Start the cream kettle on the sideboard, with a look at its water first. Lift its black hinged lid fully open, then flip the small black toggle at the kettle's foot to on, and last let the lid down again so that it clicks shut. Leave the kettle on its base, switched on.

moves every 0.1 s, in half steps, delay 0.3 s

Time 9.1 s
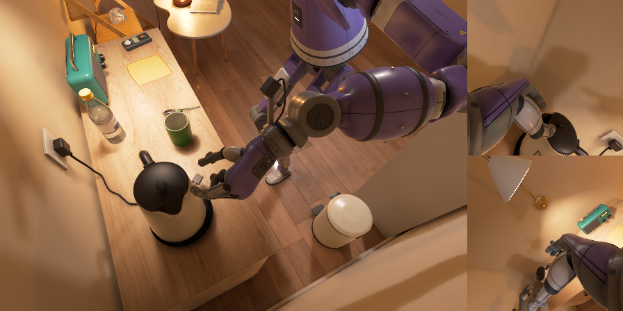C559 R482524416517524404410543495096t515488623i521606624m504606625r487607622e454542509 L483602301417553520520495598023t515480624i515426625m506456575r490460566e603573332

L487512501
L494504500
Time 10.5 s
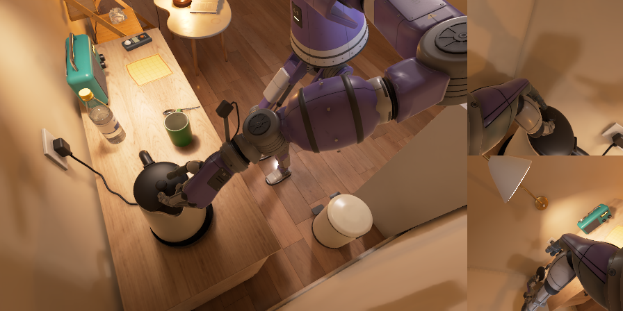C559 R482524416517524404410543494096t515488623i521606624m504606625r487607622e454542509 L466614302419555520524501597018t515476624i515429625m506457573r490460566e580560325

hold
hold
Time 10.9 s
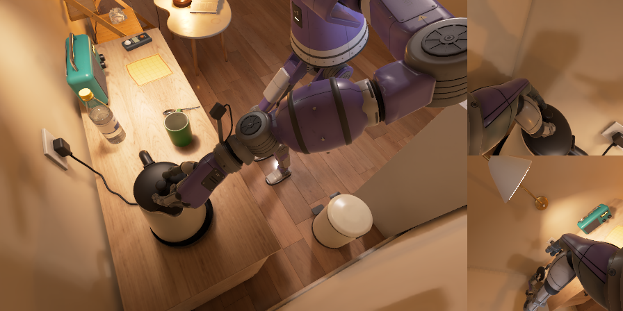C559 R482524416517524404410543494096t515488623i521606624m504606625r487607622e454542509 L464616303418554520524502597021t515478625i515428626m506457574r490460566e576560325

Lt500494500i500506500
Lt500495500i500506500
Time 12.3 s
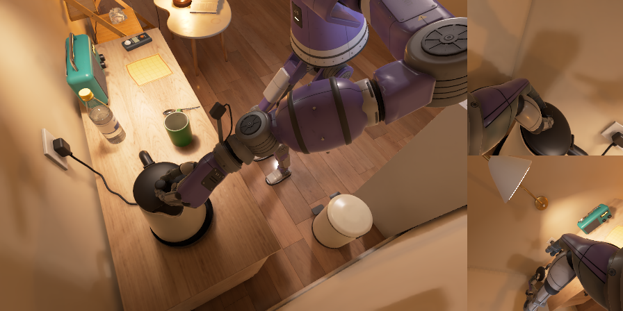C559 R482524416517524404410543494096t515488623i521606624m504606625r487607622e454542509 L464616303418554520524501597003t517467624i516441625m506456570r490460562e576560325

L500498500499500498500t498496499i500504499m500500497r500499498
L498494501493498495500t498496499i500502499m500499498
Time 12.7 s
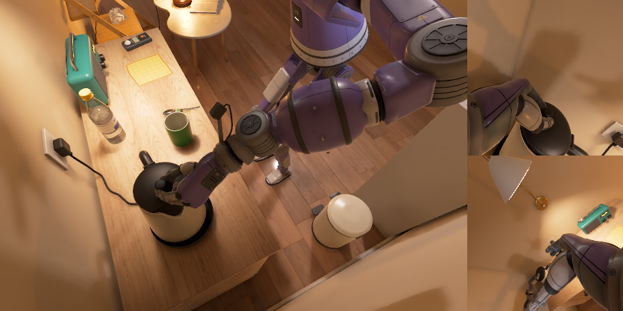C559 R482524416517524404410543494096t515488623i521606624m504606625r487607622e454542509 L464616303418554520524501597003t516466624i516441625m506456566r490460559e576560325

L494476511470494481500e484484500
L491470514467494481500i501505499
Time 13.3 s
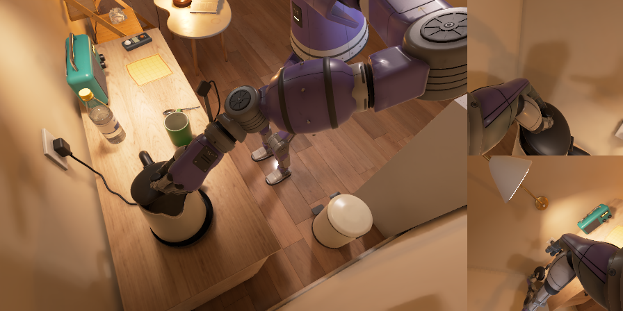C559 R482524416517524404410543494096t515488623i521606624m504606625r487607622e454542509 L463611305427568501521521595004t516467624i516440625m506456566r490458558e573557325

L486480523466494482500i500505499
L486482523464494483500t499494498i501507498m500500499r500500499
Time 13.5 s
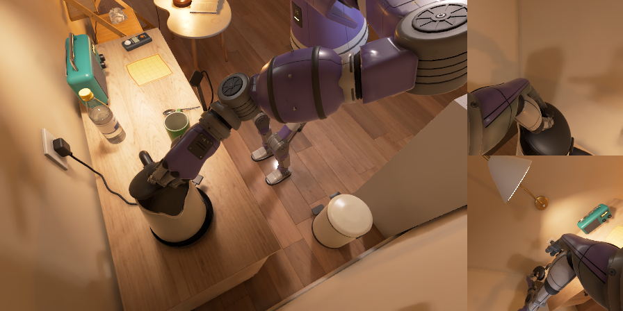C559 R482524416517524404410543494096t515488623i521606624m504606625r487607622e454542509 L462608306431572490520532592004t516467624i516439625m506456566r490458559e569554325

L484484524461494483500t498495498i500506498
L484488524461494483500t499496499i501505499
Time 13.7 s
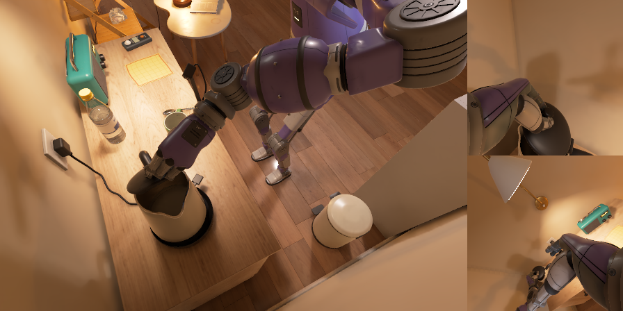C559 R482524416517524404410543494096t515488623i521606624m504606625r487607622e454542509 L461606308437574479520542589005t516467624i516439625m506456566r490458559e564551325

L484488524463496485500m500500501
L485492526463496485500t499494498i501505498
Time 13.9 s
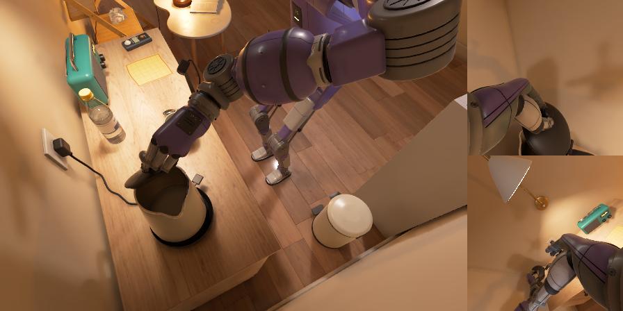C559 R482524416517524404410543494096t515488623i521606624m504606625r487607622e454542509 L459605310442575468521552583005t516467624i516439625m506456565r490458558e558549326

L484494527463496485500t499492498i501507498m500500499e441498520
L483496526464496483500t499491497i501508497m500499498r500499499e444512517
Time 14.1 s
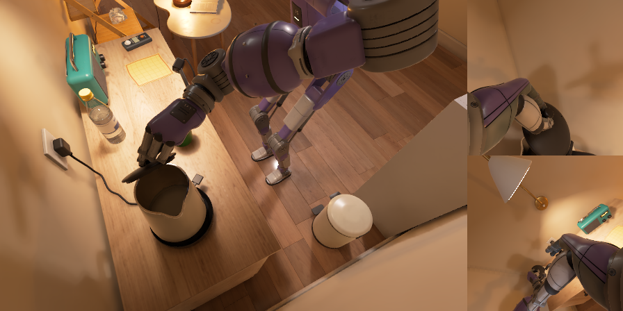C559 R482524416517524404410543494096t515488623i521606624m504606625r487607622e454542509 L458603312447573457523561576005t516468624i516439625m506456565r490458558e552547328

L483498526463498485500t499490497i501509497e451522516
L486498523467498486500t499489497i502510497r500499499e459522514
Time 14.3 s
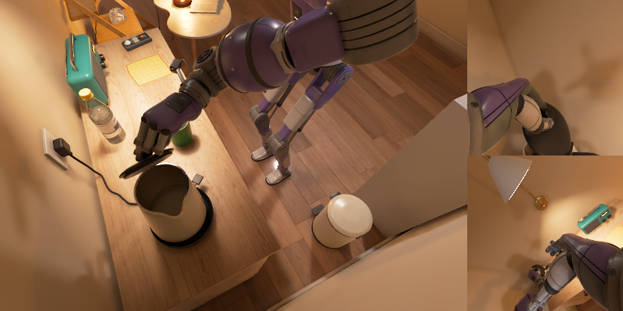C559 R482524416517524404410543494096t515488623i521606624m504606625r487607622e454542509 L456602315451570447526569568005t516468624i516439625m506456566r490458558e545546330

L489502520471500488500i502510497m500500499r500500499e462522514
L491500514479500491500e477510510
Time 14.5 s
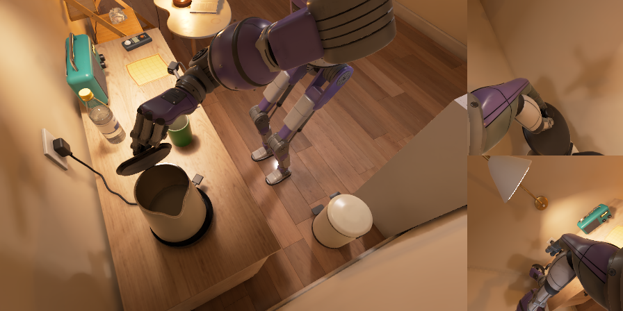C559 R482524416517524404410543494096t515488623i521606624m504606625r487607622e454542509 L455602317456565438530575559005t516467624i516440625m506455564r490457557e540547332

L495502510488500495500t499487496e484514506
L496500501493500498500i501511496e497506500
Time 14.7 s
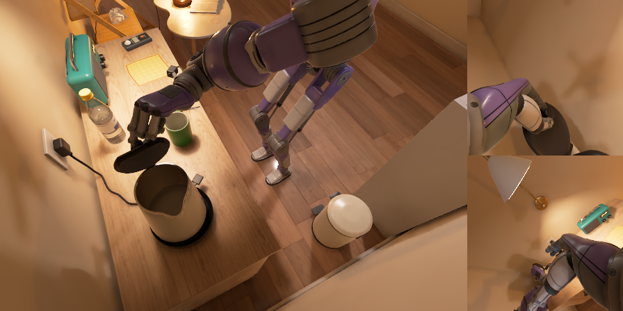C559 R482524416517524404410543494096t515488623i521606624m504606625r487607622e454542509 L454601319460560431533580550005t517468624i516441625m506455564r490457557e535549333

L497500500
hold
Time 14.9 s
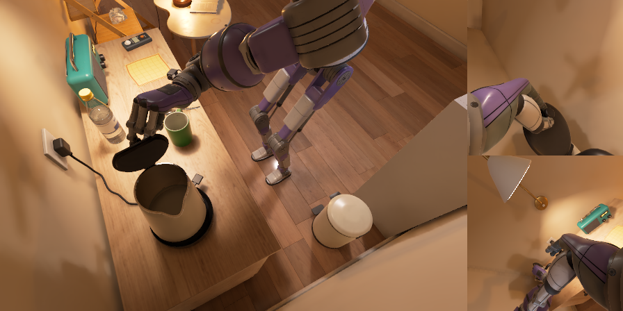C559 R482524416517524404410543494096t515488623i521606624m504606625r487607622e454542509 L453602320461557427536582545004t517467624i516441625m506455563r490457556e532550335

hold
Lt498491498i501507498
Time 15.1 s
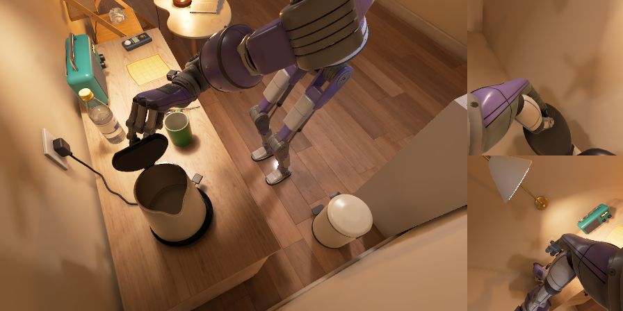C559 R482524416517524404410543494096t515488623i521606624m504606625r487607622e454542509 L453602320462555426536583543004t517467624i516441625m506455563r490457556e531551335

Lt499497499i500502499
Lt500501500i500499500
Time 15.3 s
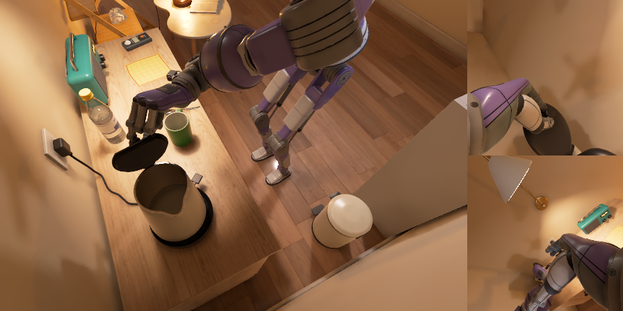C559 R482524416517524404410543494096t515488623i521606624m504606625r487607622e454542509 L453602321462555426536583543004t517467624i516441625m506455563r490457556e531551335

Lt500502500i500499500
Lt500502500i500498500
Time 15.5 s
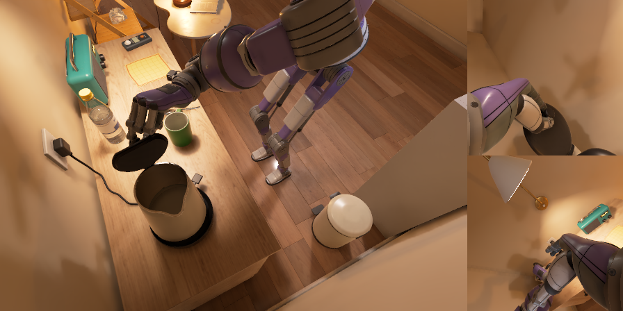C559 R482524416517524404410543494096t515488623i521606624m504606625r487607622e454542509 L453602320462555426536583543005t517467624i516441625m506455563r490457556e531551335

Lt500502500i500497500
Lt500506500i500493500m500500502r500501502
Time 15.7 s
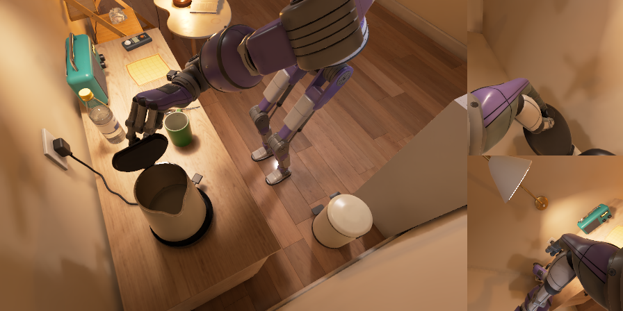C559 R482524416517524404410543494096t515488623i521606624m504606625r487607622e454542509 L453602320462555426536583543006t517469624i516440625m506455563r490457556e532551335

Lt499510500i499491500m500502504r500501505
Lm500501507r500503506
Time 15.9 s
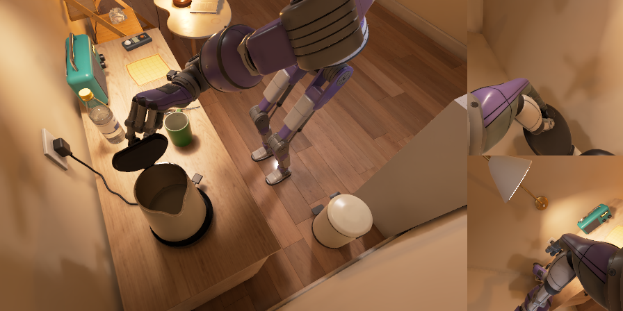C559 R482524416517524404410543494096t515488623i521606624m504606625r487607622e454542509 L453601320462555426536583543008t517470624i516439625m506455563r490457556e532551335

Lt499504500i500496500m500500506r500502506
Lt499500500i500498500m500500506r500501505
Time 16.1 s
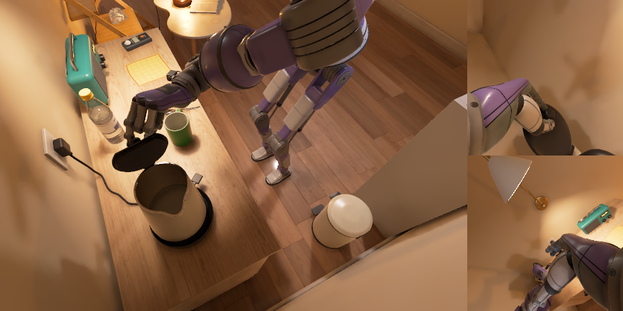C559 R482524416517524404410543494096t515488623i521606624m504606625r487607622e454542509 L452602320462555426536583543013t517473624i516435625m506455564r490458557e532551335

Lm500500502
L501500502503500500500m500500502r500500502
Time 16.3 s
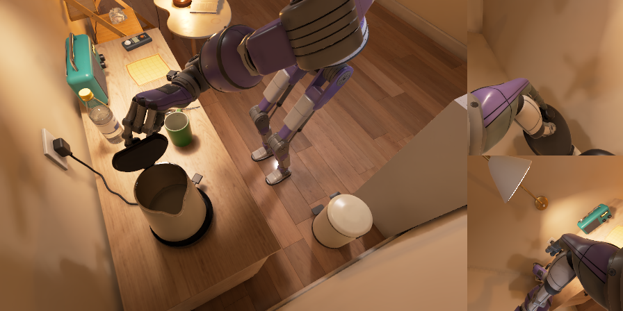C559 R482524416517524404410543494096t515488623i521606624m504606625r487607622e454542509 L452602320462555426536583543021t516479624i515430625m506457568r490459561e531551335

L504494505510504502500m500500502
L509486511518508505500
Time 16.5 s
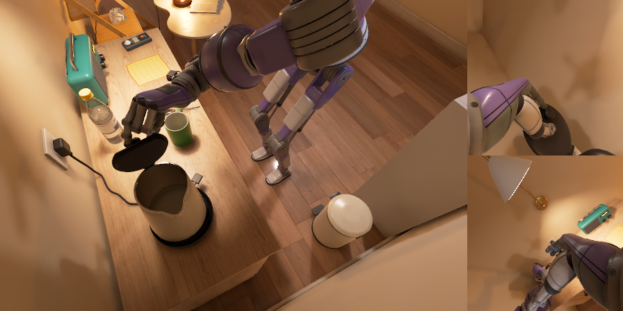C559 R482524416517524404410543494096t515488623i521606624m504606625r487607622e454542509 L452602320462555426536583543021t516479624i515428625m506456572r490460565e531551335

L521478521526510509500
L532472531532512509500
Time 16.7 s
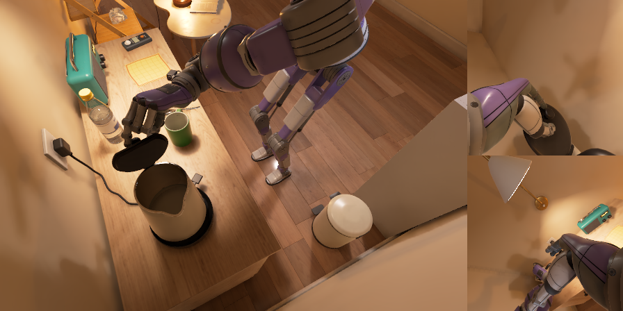C559 R482524416517524404410543494096t515488623i521606624m504606625r487607622e454542509 L453602321461556427536582544021t515478624i515428625m507456572r490460566e532551335

L538468531532512509500
L542468527533514511500t500497500i500502500
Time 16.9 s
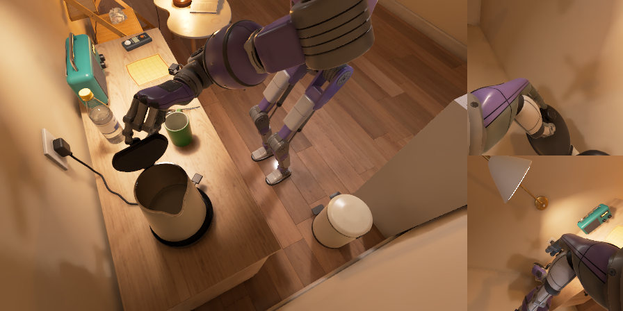C559 R482524416517524404410543494096t515488623i521606624m504606625r487607622e454542509 L454600322458560432536580549021t515478624i515428625m507457574r490460566e535550333

L548470519533514511500t500495500i500504500
L552472508532512509500
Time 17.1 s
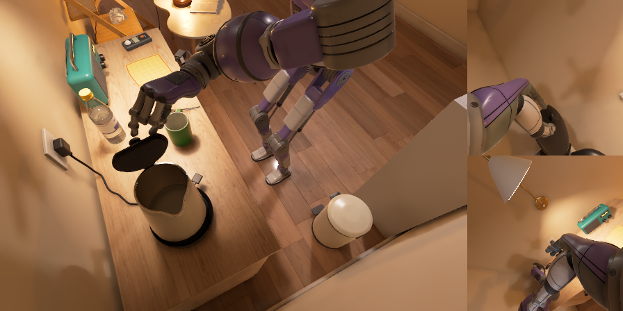C559 R482524416517524404410543494096t515488623i521606624m504606625r487607622e454542509 L457597326453566442535575556021t515478624i515428625m507457574r490460566e541549331

L553474491532512509500t500496500i500504500
L550480475532514509500t500496500i500504500
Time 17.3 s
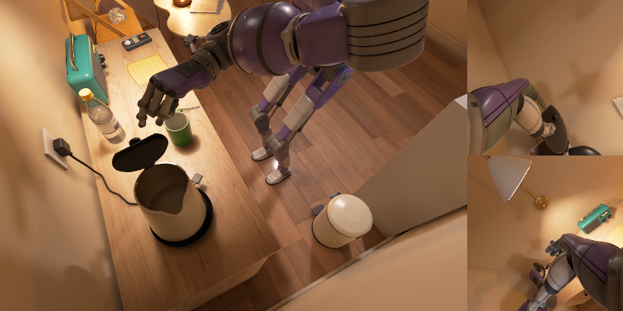C559 R482524416517524404410543494096t515488623i521606624m504606625r487607622e454542509 L461594329447570452535569563019t515477624i515429625m507457574r490460566e549547329

L543484458533514511500t500496500i500504500
L533488447533514511500t500496500i500504500
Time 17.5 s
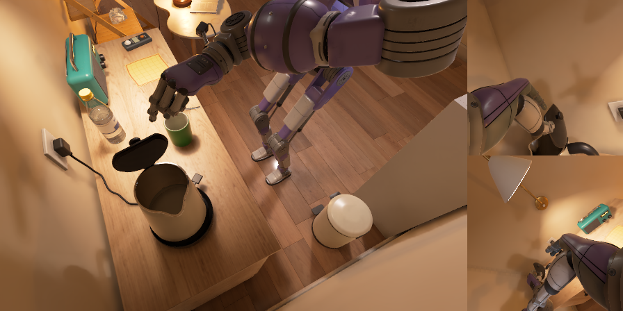C559 R482524416517524404410543494096t515488623i521606624m504606625r487607622e454542509 L467591330443573463536563569015t515474624i515431625m507457574r490460566e560548326

L524490439533514511500t499496500i500504500
L516494439532514509500t499496500i500504500
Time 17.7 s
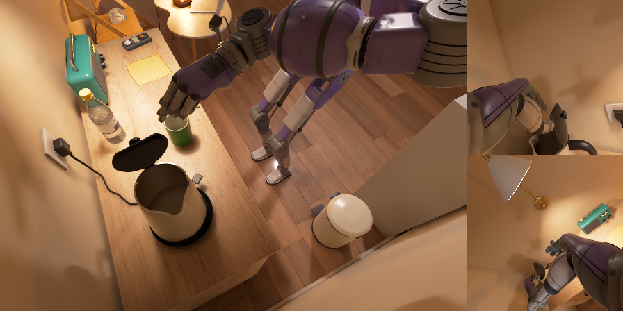C559 R482524416517524404410543494096t515488623i521606624m504606625r487607622e454542509 L471590328439575474537556574011t515471624i515434625m507457574r490460566e573551325

L510496435533512511500t499496500i500505500
L507496438533512511500t500496500i500505500
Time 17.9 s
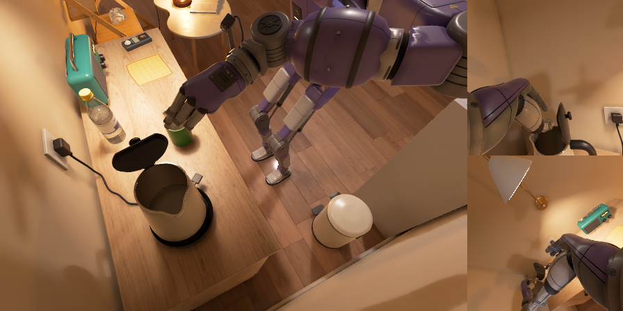C559 R482524416517524404410543494096t515488623i521606624m504606625r487607622e454542509 L474589322435575486539548578008t515469624i515436625m507457574r490460566e585557326

L505498442533514511500t500497500i500505500
L503498449530512511500t501496499i501504499
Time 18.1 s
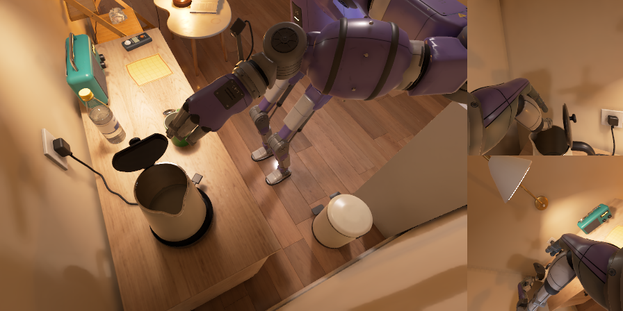C559 R482524416517524404410543494096t515488623i521606624m504606625r487607622e454542509 L476588316432574498541540582004t515467624i515438625m507457574r490460566e592562328

L501498465525510507500t500499500i500502500
L499498477518506505500t501496499i501504499
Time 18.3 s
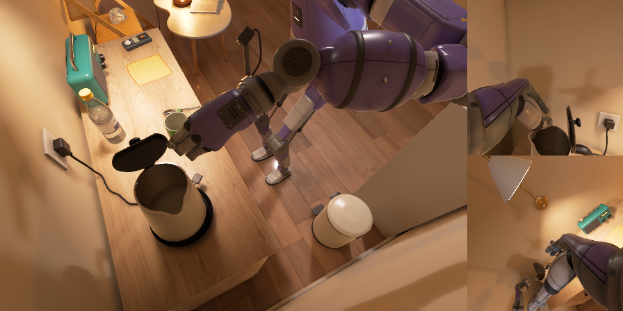C559 R482524416517524404410543494096t515488623i521606624m504606625r487607622e454542509 L476588310430570510544532584000t515464624i516441625m507457574r490460566e596565329

Lt500501500i500498500
Li500499500
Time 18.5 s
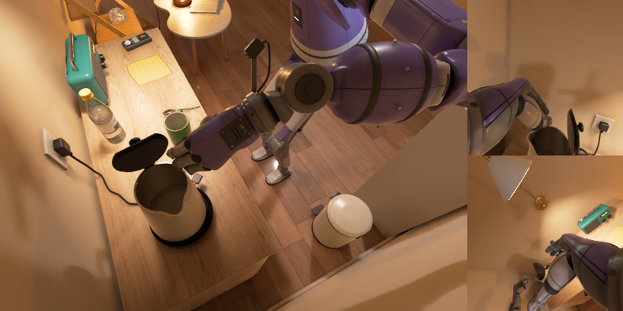C559 R482524416517524404410543494096t515488623i521606624m504606625r487607622e454542509 L477587306428566520546524585000t515462624i516444625m507457574r490460566e597566329

L501500502500500500500
hold
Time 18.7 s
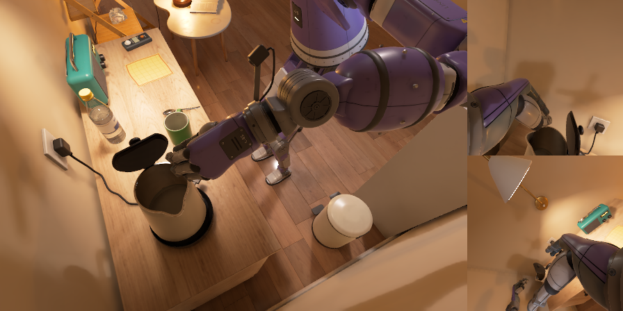C559 R482524416517524404410543494096t515488623i521606624m504606625r487607622e454542509 L476587304427564525547520586000t515461624i516446625m507457574r490460566e597566329

L500500500
L500502503498502501500
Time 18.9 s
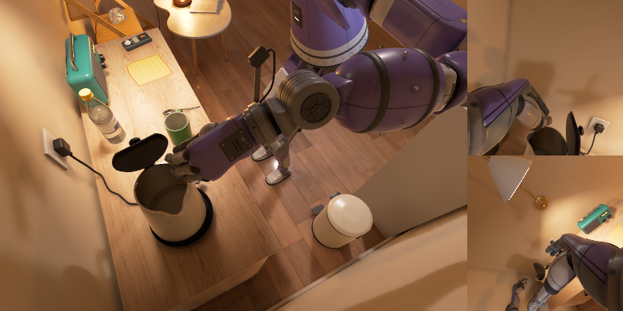C559 R482524416517524404410543494096t515488623i521606624m504606625r487607622e454542509 L476587304427563525547520586000t515463624i516444625m507457574r490460566e596566329

L507508515493504504500
L516522531486508505500
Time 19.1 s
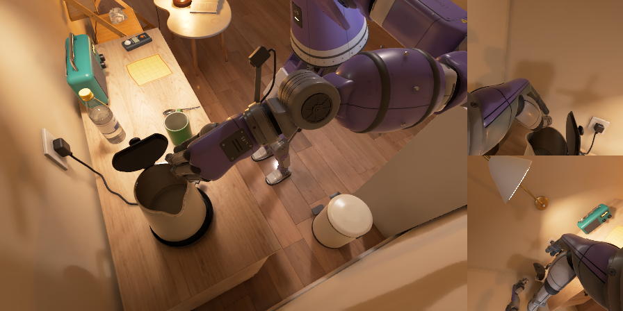C559 R482524416517524404410543494096t515488623i521606624m504606625r487607622e454542509 L477587304427563525547520586000t515463624i516444625m507457574r490460566e597566329

L525542556481510506500
L528562574478512508500
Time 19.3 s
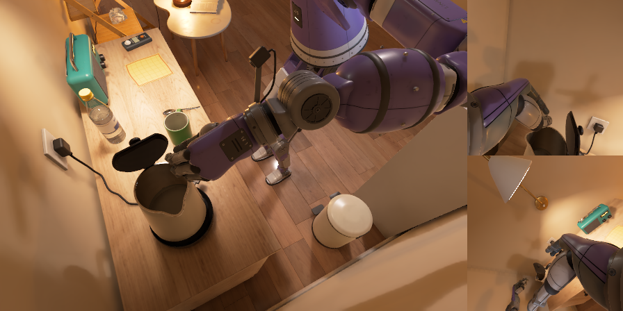C559 R482524416517524404410543494096t515488623i521606624m504606625r487607622e454542509 L477587305427563526548521585000t515463624i516444625m507457574r490460566e597566329

L523578578477512510500
L511586570475512508500
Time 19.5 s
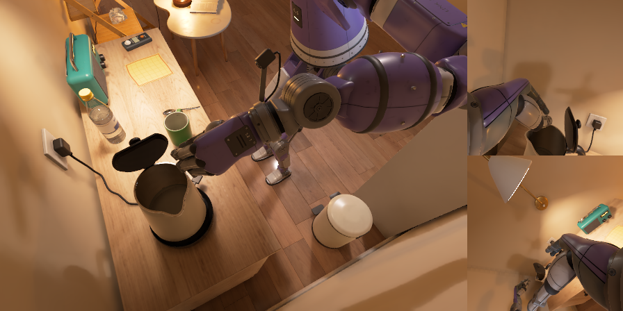C559 R482524416517524404410543494096t515488623i521606624m504606625r487607622e454542509 L478590308426563524550527582000t515463624i516444625m507457574r490460566e599568330

L499596559477512507500
L491602548477514507500
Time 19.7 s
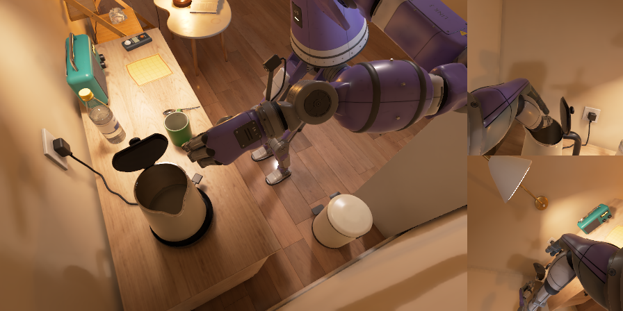C559 R482524416517524404410543494096t515488623i521606624m504606625r487607622e454542509 L481597317425563522552535577000t515463624i516444625m507457574r490460566e604574333

L485608537475514508500
L478614530475514508500
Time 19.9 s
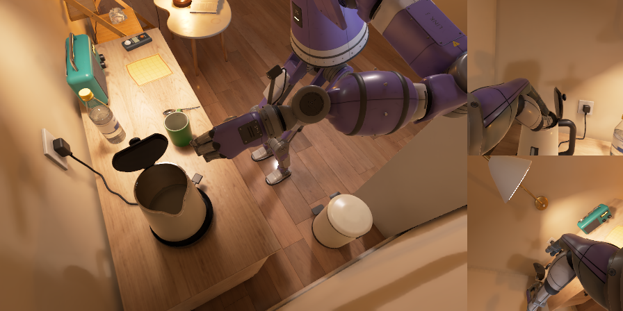C559 R482524416517524404410543494096t515488623i521606624m504606625r487607622e454542509 L482606323425563519554543572000t515463624i516444625m507457574r490460566e606581335

L475614520475512508500
L475614511475512508500
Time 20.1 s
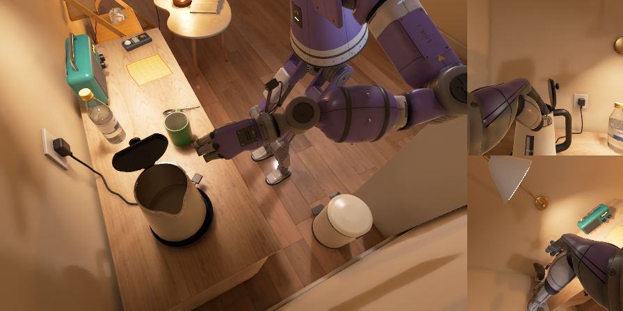C559 R482524416517524404410543494096t515488623i521606624m504606625r487607622e454542509 L481616328424562518556550565000t515463624i516444625m507457574r490460566e606591338

L479612503477512507500
L482606497477512507500
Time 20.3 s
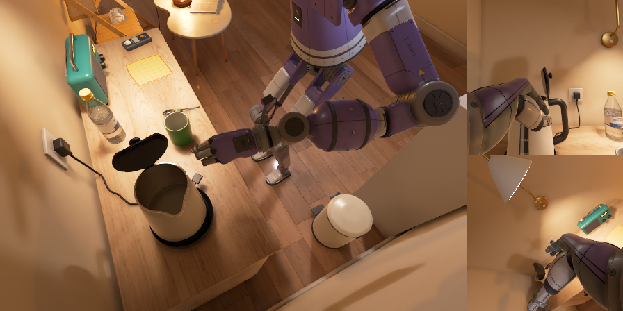C559 R482524416517524404410543495096t515488623i521606624m504606625r487607622e454542509 L478628331423561516558558558000t515463624i516444625m507457574r490460566e604604344

L488586492478512508500
L492570494478512508500e456548544
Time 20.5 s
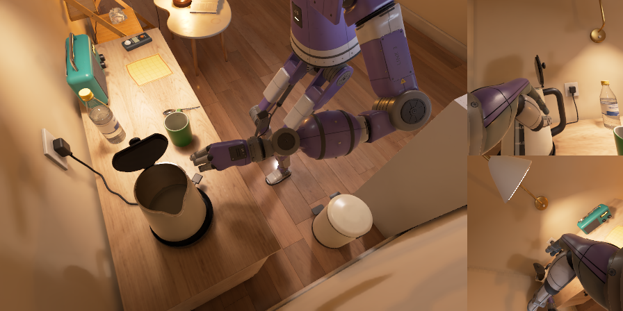C559 R482524416517524404410543495096t515488623i521606624m504606625r487607622e454542509 L475640331421560514558564550000t515463624i516444625m507457574r490460566e600615351

L495546494483508504500e467530529
L499528496489506502500
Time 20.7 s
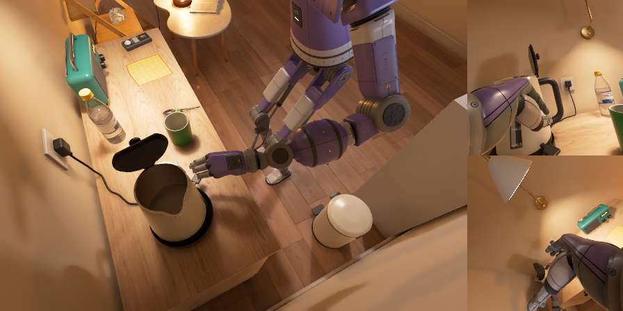C559 R482524416517524404410543495096t515488623i521606624m504606625r487607622e454542509 L474650331420559512558570542000t515463624i516444625m507457574r490460566e595623357

L499512496
L500504497498500501500
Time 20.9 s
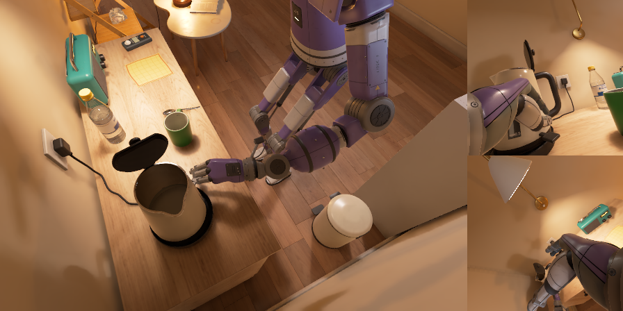C559 R482524416517524404410543494096t515488623i521606624m504606625r487607622e454542509 L473656330419558511558574534000t515463624i516444625m507457574r490460566e591628361

hold
hold
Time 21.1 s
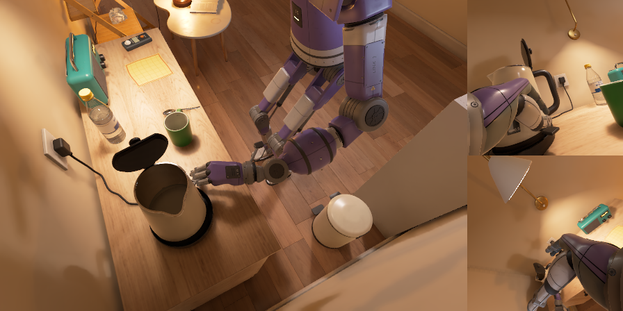C559 R482524416517524404410543494096t515488623i521606624m504606625r487607622e454542509 L473659330419558511558576530000t515463624i516444625m507457574r490460566e588630363

L500508500
L500518500
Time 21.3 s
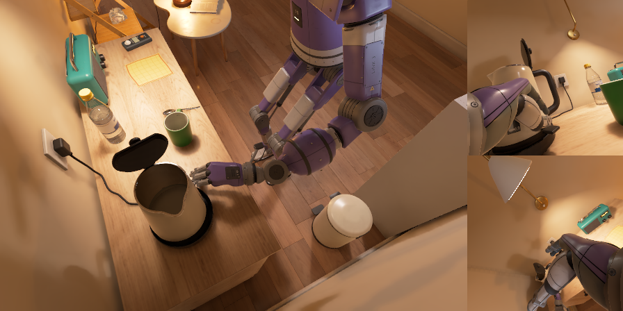C559 R482524416517524404410543494096t515488623i521606624m504606625r487607622e454542509 L473659330419557510558576530000t515463624i516444625m507457574r490460566e587630363

L500522500
L500516500
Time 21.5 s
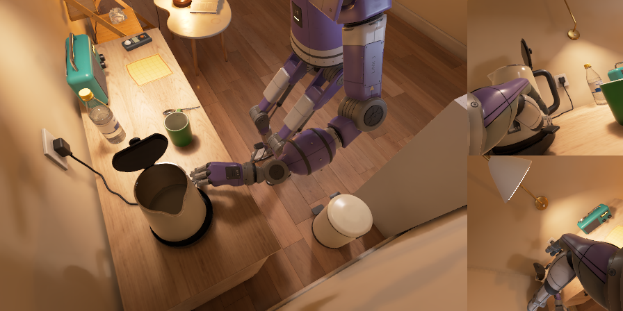C559 R482524416517524404410543494096t515488623i521606624m504606625r487607622e454542509 L473659330419557510557576530000t515463624i516444625m507457574r490460566e587631364

L500510500
L500500500
